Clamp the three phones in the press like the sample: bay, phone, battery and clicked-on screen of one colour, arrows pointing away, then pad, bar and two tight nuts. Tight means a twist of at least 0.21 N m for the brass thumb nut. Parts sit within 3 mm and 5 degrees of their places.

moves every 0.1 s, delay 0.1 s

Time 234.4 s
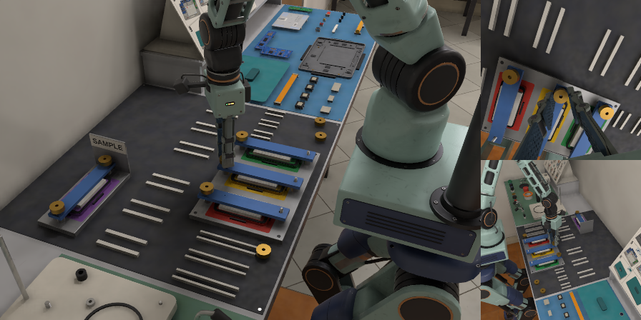C538 R492658457501600500494500600027e518518410

R500501500501558500500
R500501500501558500500
R500501500501558500500
R500501500501554500500
R500501500501534500500
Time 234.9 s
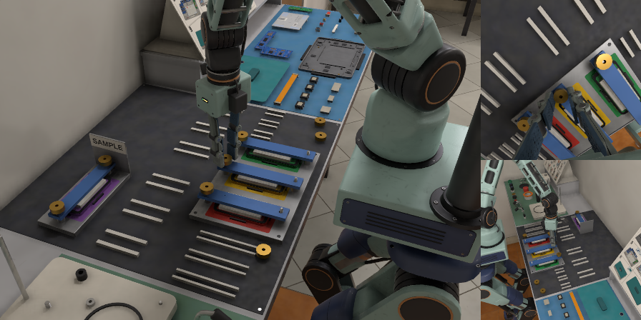C538 R492658457501600500585500552027e513526398

R500501500501511500500
hold
hold
R500501500500496500515
R500501500500489499508
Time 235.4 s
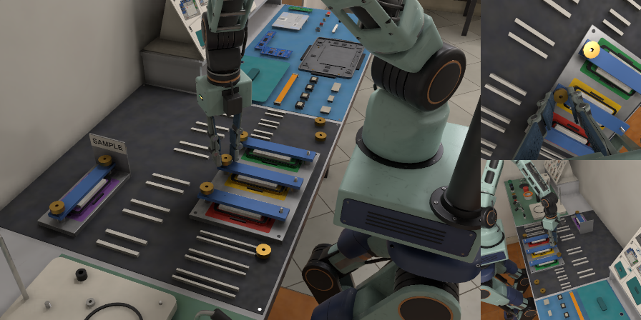C538 R492658457500600501590499544027e512526397

R500501500500470499500
R500501500500451499500
R500501500500442500500
R500500500499441500500
R501499500499441499500
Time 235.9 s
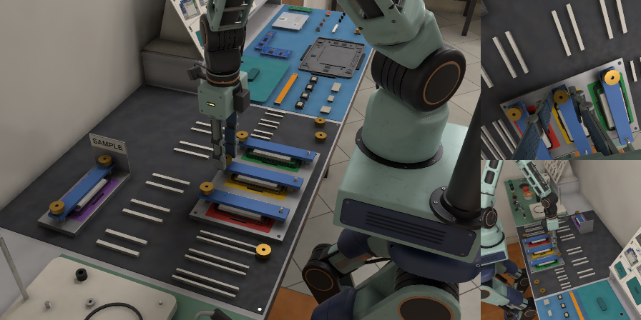C538 R492658457501600501536499593035e515522404

R500499501500442500500e509490519
R500500500500442500500
R500500500500442500500
R500500500499443499500
R500500500499442499500
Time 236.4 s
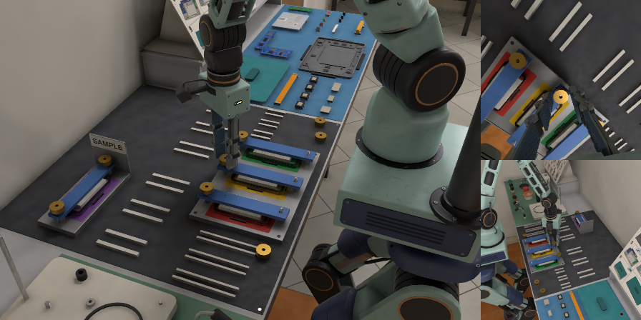C538 R492658457501600501426500567035e521515418

R499499500500442500500
R500499500500443500500
R500500500499442500500
R500500500499442499500
R500500501500442500500
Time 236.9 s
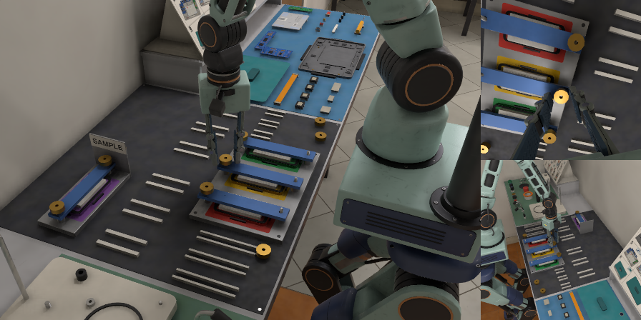C538 R492658457501600500403501474035e525513426

R500500500500443500500
R501500500499443500500
R500500500499441500500
R500500500500442500500
R500500500500442500500
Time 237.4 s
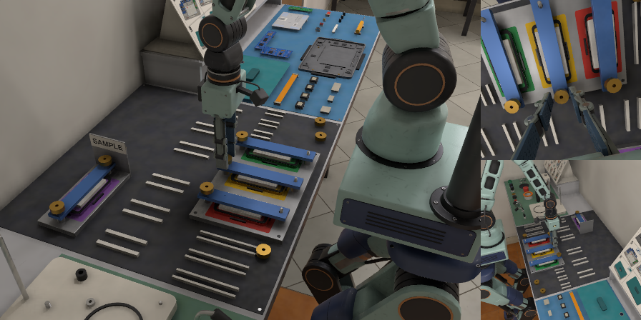C538 R492658457501600500479500402035e528511435

R500500500500442499500
R500500500500443499500
R500500500500442500500e505500511
R500500500499442500500
R500500500499442500500
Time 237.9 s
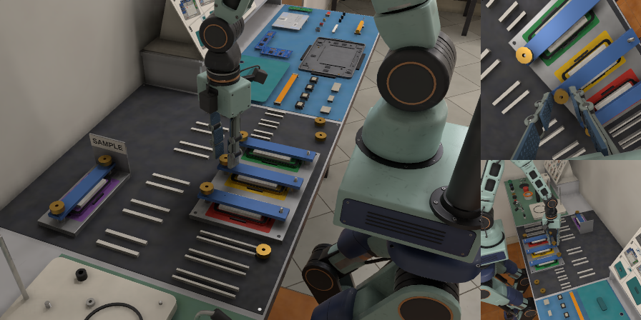C538 R492658457501600501584500445035e532511443

R500500500500442500500
R501500500500442500500
R500500500500443500500
R500500500499443500500
R500499500499446500500
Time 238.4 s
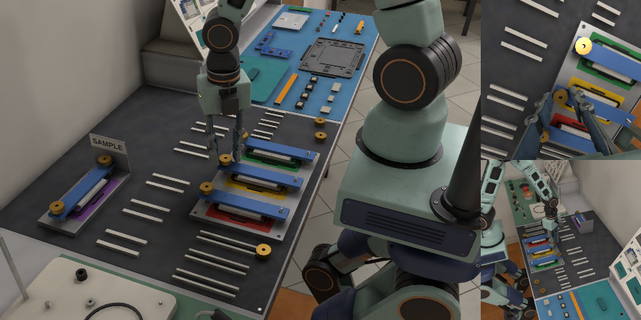C538 R492658458501600501587499550035e536512452

R500500500500467500500
R500500500
hold
hold
R500500500500504500483
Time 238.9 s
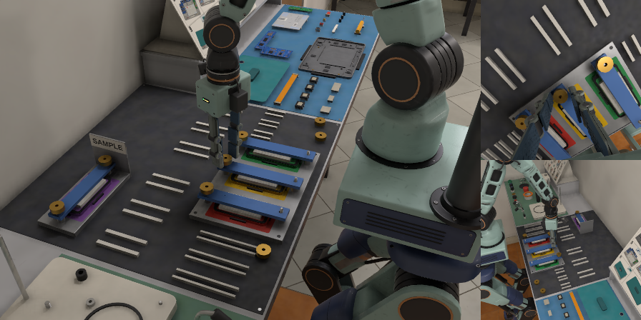C538 R492658458501600501569499573035e537513454

R500500500500511500500
R500500500500530500500
R500500501500549500500e494497484
R500500501500557500500
R501500501501559500500
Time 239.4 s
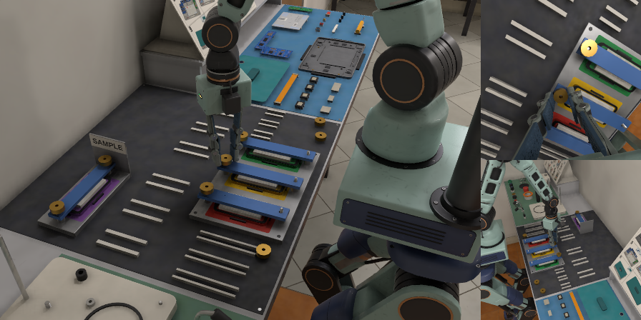C538 R492658457501600500596499528027e535512451

R501500501501558500500
R501500501501559500500
R501501501501559500500
R500501501501558500500
R501501501500559500500
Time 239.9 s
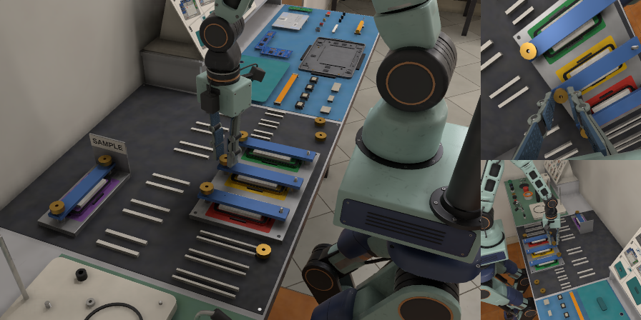C538 R492658457501600500569500427027e532511443

R501501501500558500500
R501501501501557500500
R501501500501557499500
R501501500501558499500
R501501500501559500500
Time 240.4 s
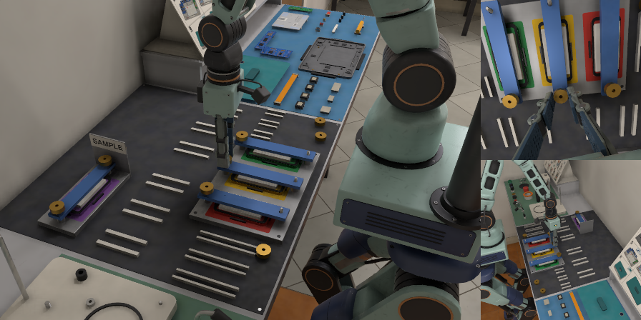C538 R492658457501600500458500409027e528512434

R501501500501559500500
R501501500500557500500
R500501500500558500500
R500501500500558500500
R500501500500557500500e490505479
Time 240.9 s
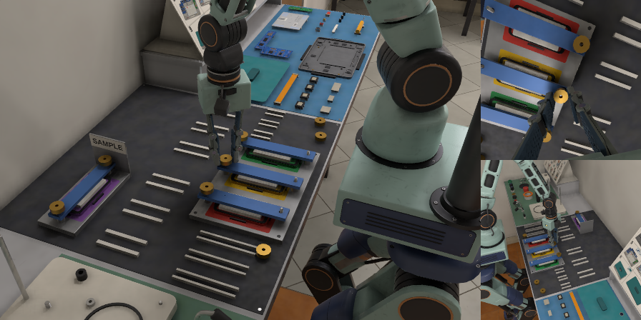C538 R492658457500600500400500497027e525513426

R500501500501558500500
R500501500501558500500
R500501500501558500500
R500501500500557500500
R500501500501559500500
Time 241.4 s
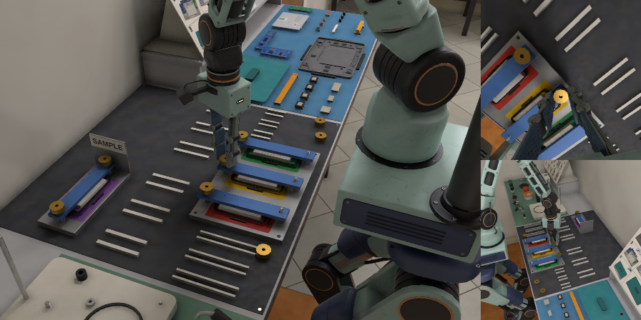C538 R492658457501600500442500581027e521516416

R500501500501558500500
R500501500501558500500
R500501500501557500500
R500501500501557500500
R500501500501558500500
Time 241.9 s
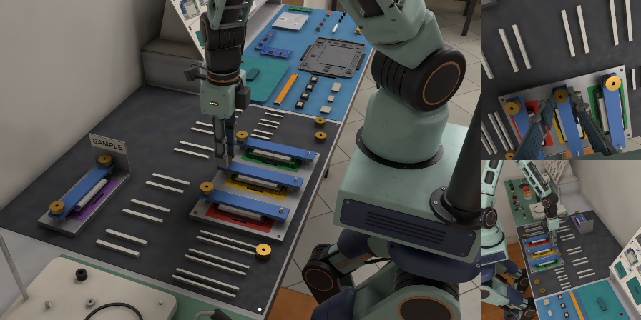C538 R492658457501600500545500589027e516521405

R500501500501554500500
R500501500501533500500
R500501500501512500500
hold
hold
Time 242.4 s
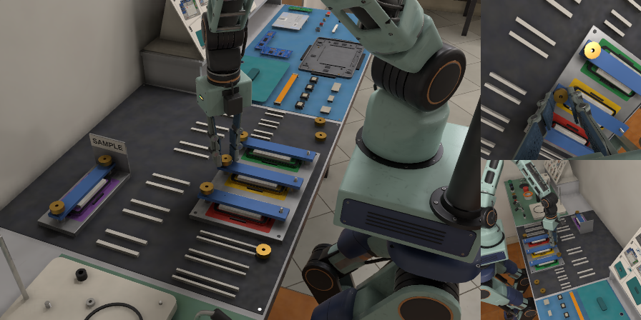C538 R492658457500600500590499545027e512527397

R500501500500495500514
R500501500500488499508
R500501500500470499500
R500500500500452500500
R501500500500443500500
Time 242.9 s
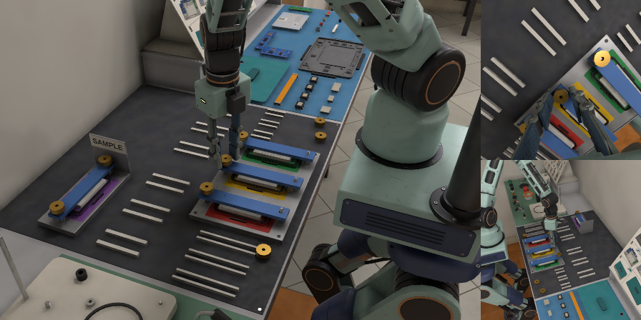C538 R492658457501600501570499571035e513525399

R500500500500442499500
R500499500500441499500
R500499501499441500500e509489521
R500500500499443500500
R500500500500442500500
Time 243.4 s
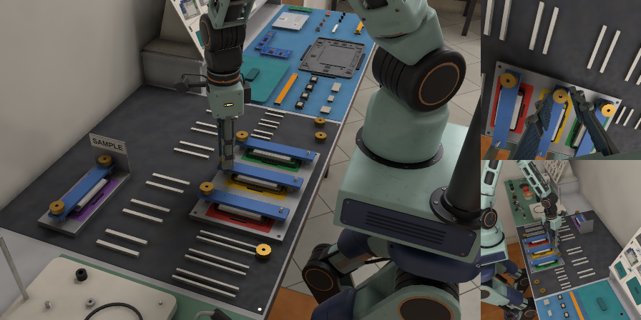C538 R492658457501600500469500595035e518518411

R500500500500442500500
R500500500500442499500
R500499500500442499500
R500499500499442499500
R500500500499441500500
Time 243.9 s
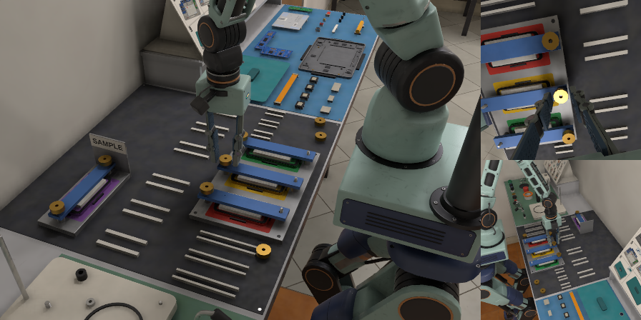C538 R492658457501600501401501516035e523514421

R500500500499443500500
R500500500500442500500
R500500500500441500500
R500500500500442499500
R500499501500443499500
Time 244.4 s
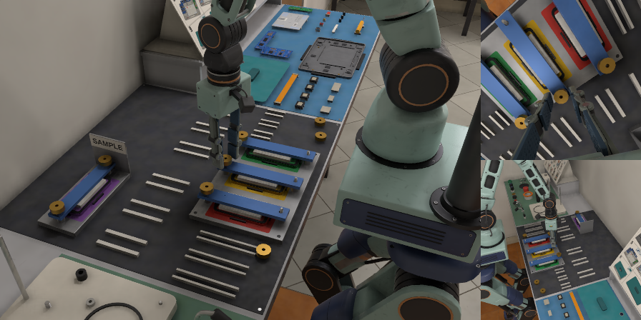C538 R492658457501600501441501419035e527512431

R500500500499442500500
R500500500499442500500
R500500500500442500500
R500500500500442500500
R501500500500442500500e504500511
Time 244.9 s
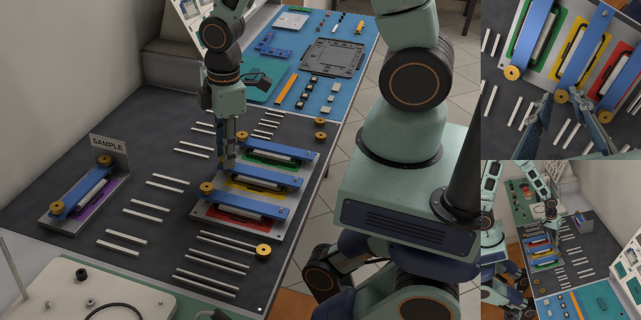C538 R492658457501600501556500417035e531511441

R501500500500443500500
R500500500500443499500
R500500500500441499500
R500500500499442500500
R500500500499441500500
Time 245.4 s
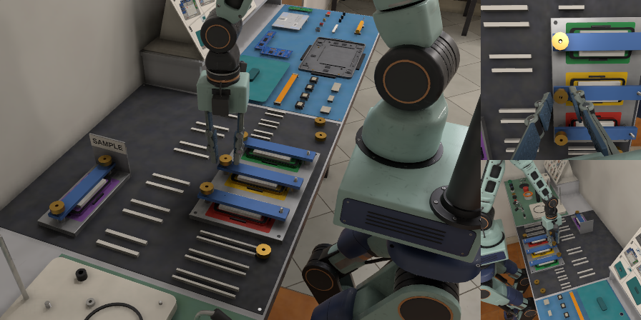C538 R492658457501600501600499501035e533511446

R500500501500443500500
R500500500500446500500
R501500499499467500500
R500500500
hold
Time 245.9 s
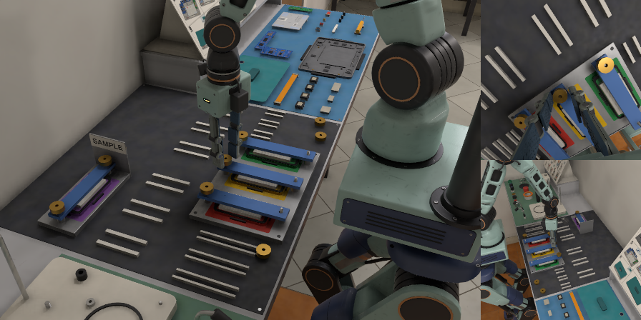C538 R492658458501600500566499575035e537513455

hold
R500500500500504500483
R500500500500511500500
R500500500501530500500
R500500500501548500500
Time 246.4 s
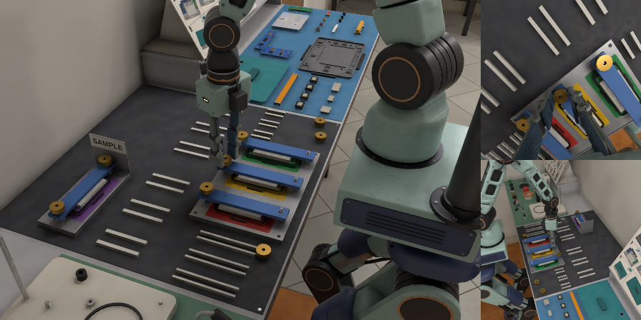C538 R492658458501600500575499566027e536513454

R501500500500557500500
R501500500500558500500
R501500500500558500500
R500500500501559500500
R500500500501557500500
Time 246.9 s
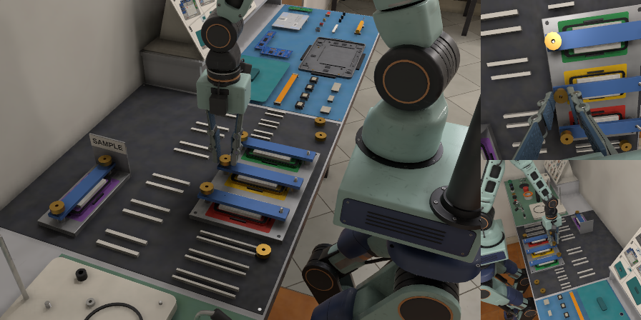C538 R492658457501600500590500456026e533511445

R500500500500558500500e493500482
R500500501500559500500
R500500500500557500500
R500500500500558500500
R500500500500557500500
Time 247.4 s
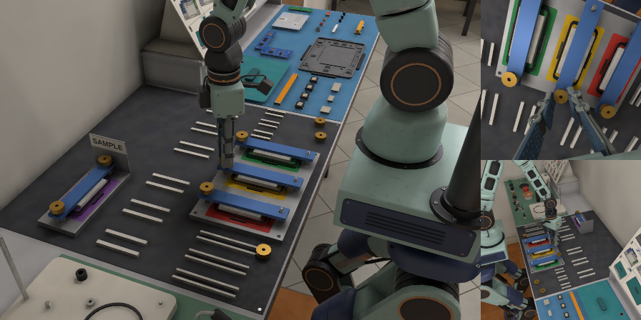C538 R492658457500600500513500401026e530511438

R500500500500557499500
R500500501500558499500
R500501500501557500500
R500501500501558500500
R500501500501558500500
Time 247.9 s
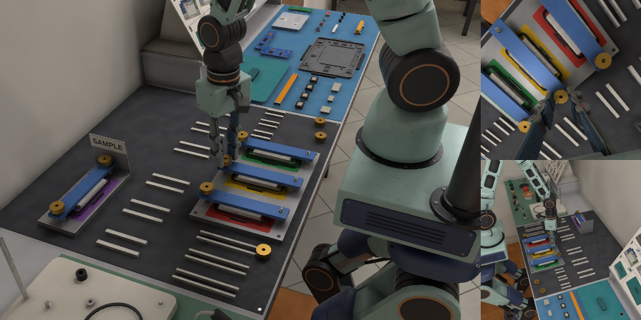C538 R492658457501600500419501442026e526512430

R500501501501558500500
R500501501501559500500
R500501501501558500500
R500501500501558500500
R500501500501558500500
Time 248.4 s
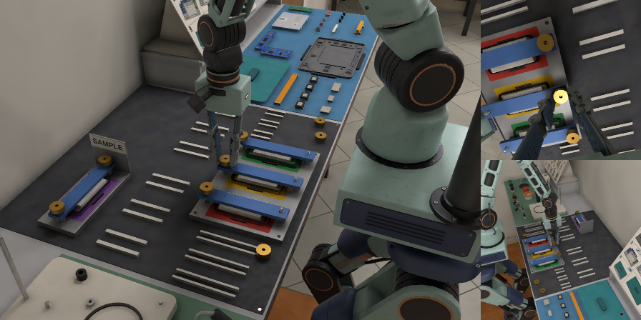C538 R492658457501600500417501556026e522515419

R500501500501557501500
R501501500501558501500e490509477
R500501500501559500500
R500501500500553500500
R500501500501535500500
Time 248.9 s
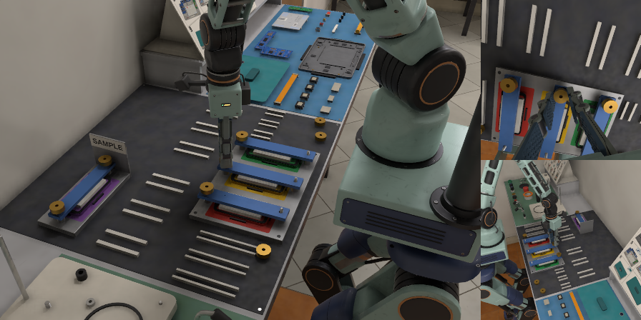C538 R492658457501600500508500600026e517519408

hold
R500501500500503500500
hold
hold
R500500500500501500514
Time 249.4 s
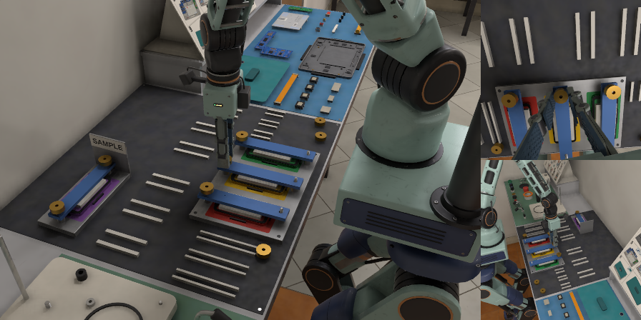C538 R492658457501600501519499598026e516520407

R500500500500501500511
hold
hold
hold
hold
R502489503500493500500
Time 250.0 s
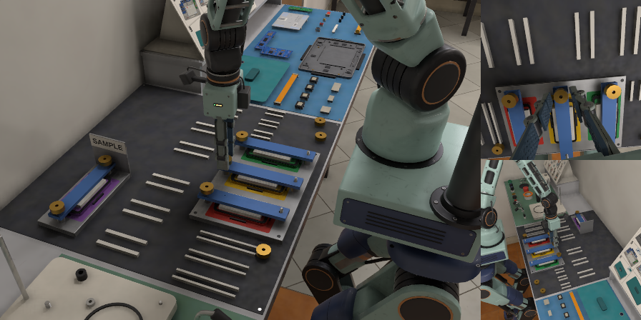C538 R492658457501600501520499598037e516520406

R504479509500483500504
R511482520500467500500
R517491532500453499500
R521498538499447499500
R521501539499446500500
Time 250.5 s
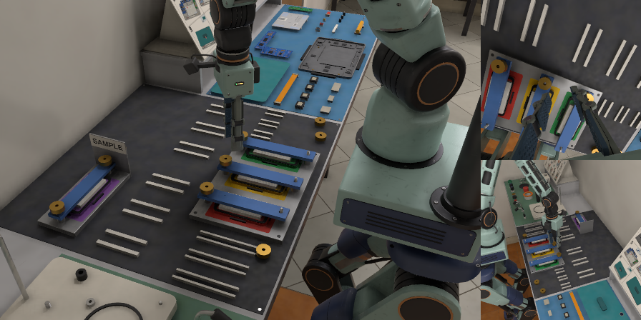C538 R498651467500600501464500593041e523514415

R521502538500445500500
R521503538501445500500
R521504538500445500500
R521504538500446500500
R521504538500446500500
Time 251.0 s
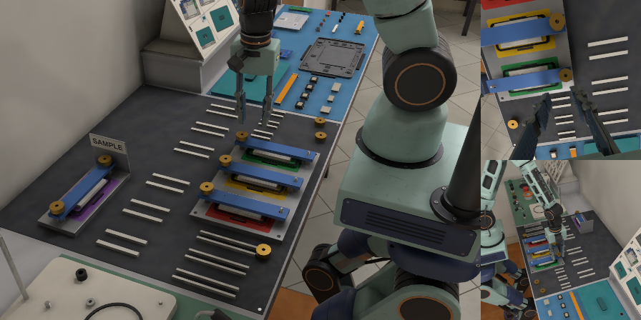C538 R510653490500600499400500507041e529512442

R521504538501445500500
R521505538501444500500e511506532
R521506538500444500500e512508532
R521508538500445500500
R520510535501447500500
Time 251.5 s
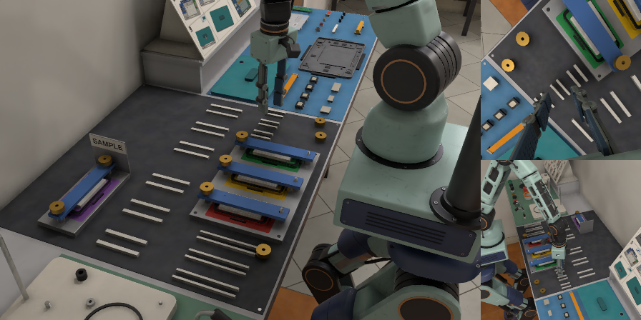C538 R520656509500600499435499424041e534515457

R515513526501456500500
R508513515501470500500
R503508507501483500500
R501503501
hold
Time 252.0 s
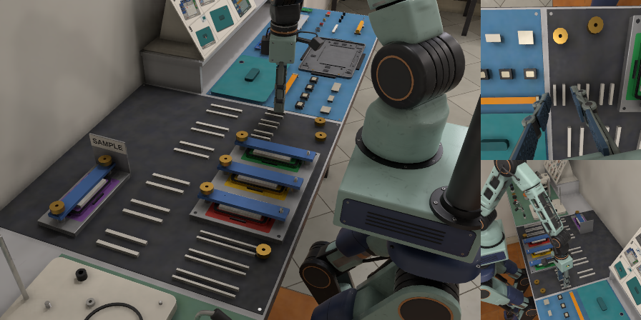C538 R526661519501600499489500401041e540520470

R500500500500500500500
hold
hold
B499500500
B491499500
B476499500
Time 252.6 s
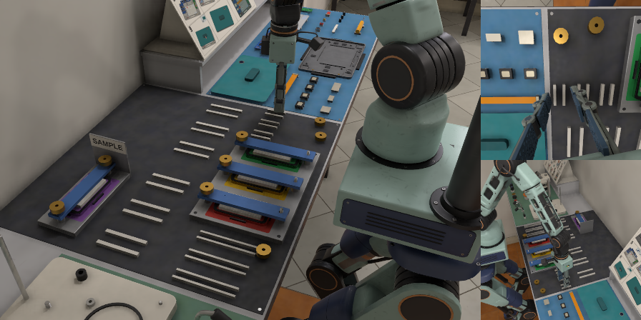C538 R526661519501600499489500401041e540520470

B460499500
B451499500
B451499500
B460499500
B474500500
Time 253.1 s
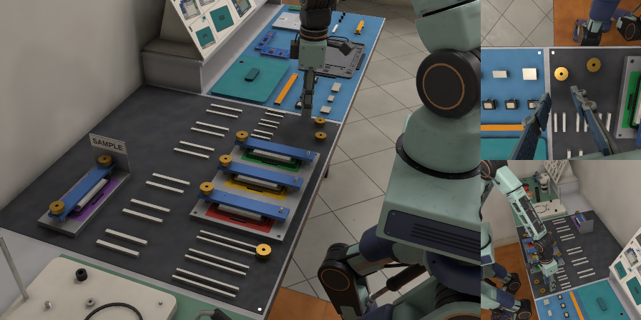C538 R545661511501600499489500401041e559520463

R498501500500500500500
hold
hold
hold
R501499500
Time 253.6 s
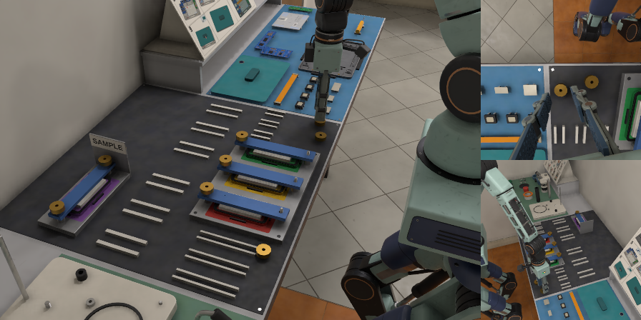C538 R550661509501600500489500401041e565520461

hold
hold
R502507499
R503515498
R502516499
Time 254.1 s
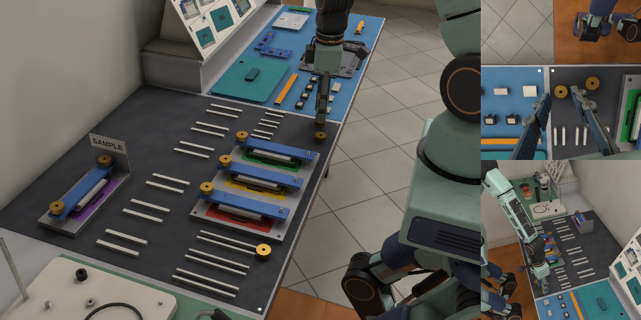C538 R551663509501600500489500401041e564520461

R500512499
R500506500
hold
hold
hold
R499500500500500500478
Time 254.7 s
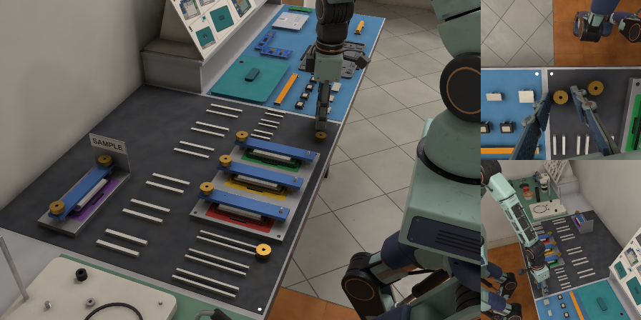C538 R552668508501600500489500401041e564523464

hold
R500500500
hold
hold
hold
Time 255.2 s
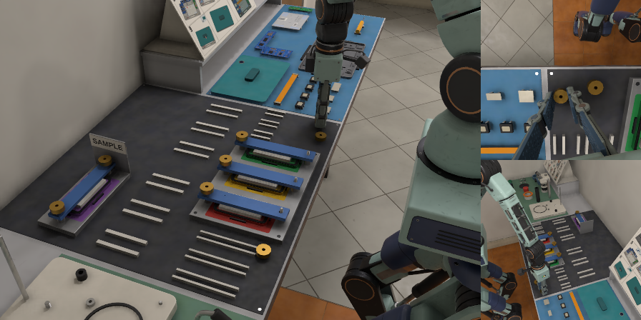C538 R551668508501600499489500401026e564523464

hold
R500500500500500500492
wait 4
R499490496500492500500
R497480491500482500500
R494480480500466500500
R491487470500451500500
R489490465500443500500
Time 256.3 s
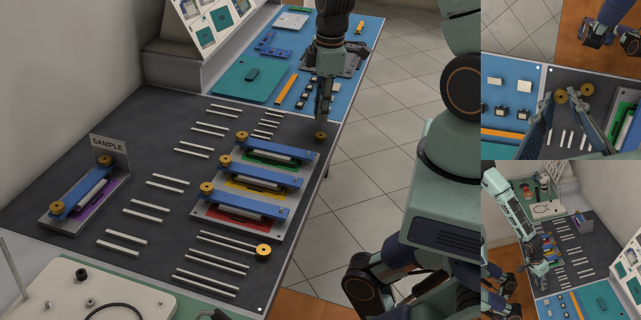C538 R550661502501600500527500404026e569516458

R489491464500443500500
R489492465499443500500
R489492465499443500500
R489492464499443500500
R489492464500443500500
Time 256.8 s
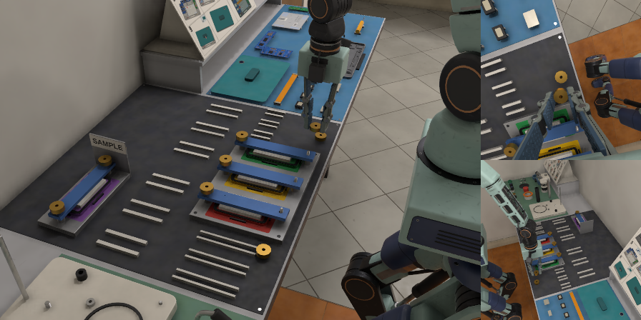C538 R544657485501600500595499468026e574512451

R490492464499443500500
R490494466499445500500
R492497474499456500500e502497493
R495500482499468500500e500499497
R497501491499483501500
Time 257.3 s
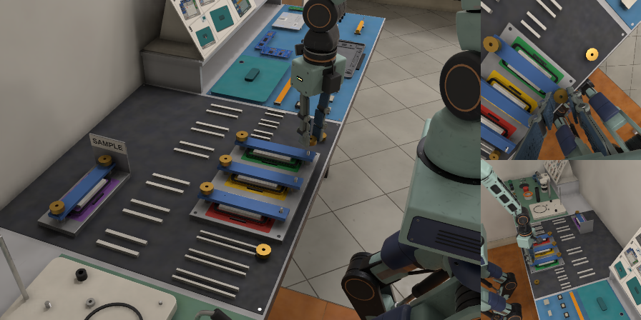C538 R539653466501600501574499567026e577508444

hold
hold
hold
R500503500500500500500
R500505501
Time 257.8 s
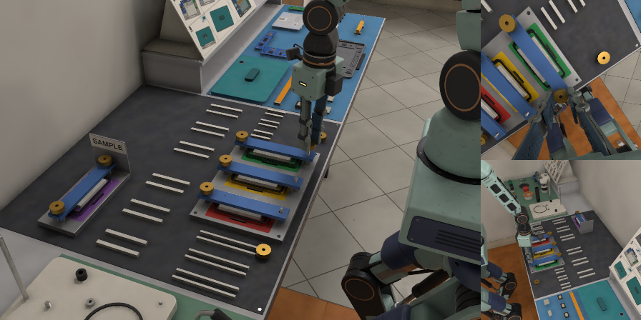C538 R538654465500600500568500574026e578508445

R500505501
R500504501
R500504500
R500504500
R500504500
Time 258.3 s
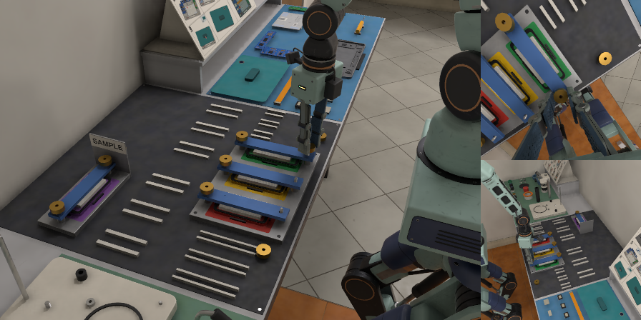C538 R538656465500600500568500574026e576509447

R500504500
hold
hold
R500502500500524499500
R500502500500549499500
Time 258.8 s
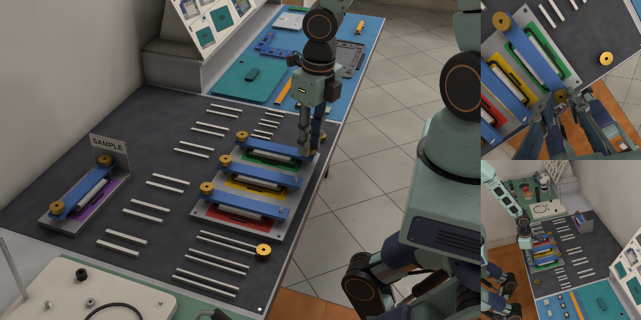C538 R538657465500600500568500573026e575510448

R500501500500558500500
R500501500500560500500
R500501500500560499500
R500501500500560499500
R500501500500559500500
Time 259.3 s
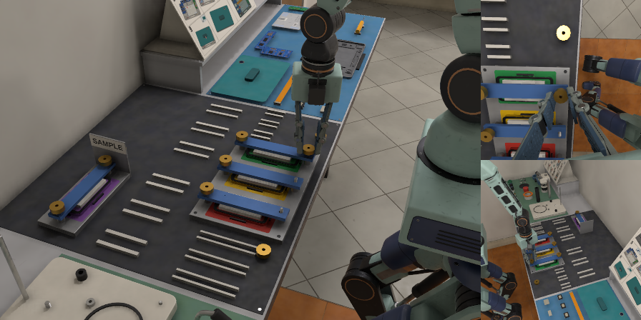C538 R538657465501600500598499481025e570509443

R500501500500559500500
R500501500500560499500
R501501500500559499500
R501501500500560500500
R501501500500561500500
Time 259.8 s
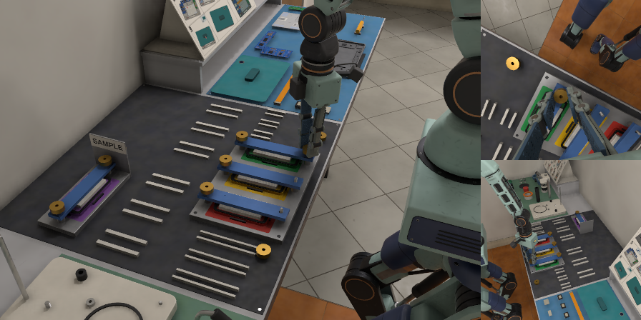C538 R538658465500600500516500401025e564509436

R501501500500560499500
R501501500500560499500e485503486
R501501500500560500500
R501501500500559500500
R501501500500559500500
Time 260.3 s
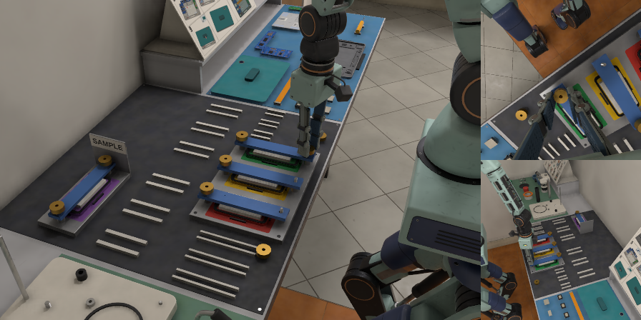C538 R538658465500600500425500434025e560510431

R500501499500559500500
R500501499500560500500
R500501499500559500500
R500501499500559500500
R500501500500559500500
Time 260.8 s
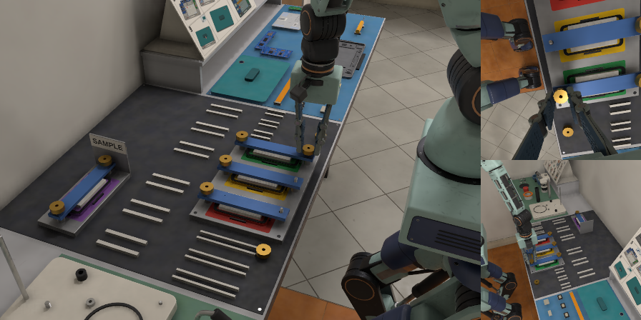C538 R538658465500600500413500548025e552512423

R500501500501558500500
R500501500501559500500
R500501500500560500500e480511480
R500501500500559500500
R500501500501559500500
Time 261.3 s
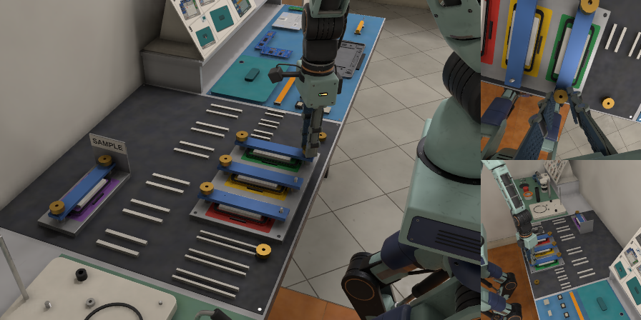C538 R538658465500600500505500600025e543517413

R500501500501559500500
R500501500501560500500
R500501500501560500500
R500501500501559500500
R500501500500555500500
